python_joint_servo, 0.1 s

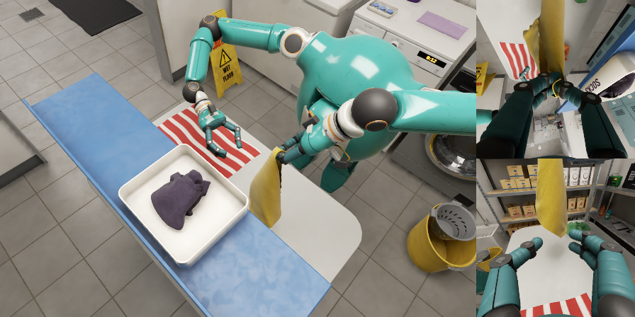R joints 52 83 -45 111 164 -37 3, 463 -143 1046, 20 96 -22, 98 -20 1, 40, tips 0 -29 145, 12 28 146, -12 29 147. L joints 154 64 -114 94 -37 57 51, 491 53 1242, 26 -48 -84, 97 13 22, 0, tips 0 3 145, 12 0 146, -12 -3 147. Torso joints 461. Base. Camera 845 239 1809, -41 -37 -83, -70 72 2
right.servo_j([0.914, 1.451, -0.792, 1.942, 2.857, -0.648, 0.052])
right.gripper.move(0.040)
right.move_thumb(0.000, -0.029, 0.145)
right.move_index(0.012, 0.028, 0.146)
right.move_middle(-0.012, 0.029, 0.147)
left.servo_j([2.684, 1.119, -1.996, 1.646, -0.642, 1.000, 0.887])
left.gripper.move(0.000)
left.move_thumb(0.000, 0.003, 0.145)
left.move_index(0.012, 0.000, 0.146)
left.move_middle(-0.012, -0.003, 0.147)
torso.move(0.461)
base.move(0.000, 0.000, 0.000)

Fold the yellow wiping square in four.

right.servo_j([0.914, 1.451, -0.793, 1.941, 2.856, -0.648, 0.053])
right.move_index(0.012, 0.029, 0.146)
right.move_middle(-0.012, 0.028, 0.147)
left.servo_j([2.684, 1.118, -1.996, 1.645, -0.642, 1.002, 0.885])
left.move_thumb(0.000, -0.026, 0.124)
left.move_index(0.012, 0.024, 0.131)
left.move_middle(-0.012, 0.022, 0.131)
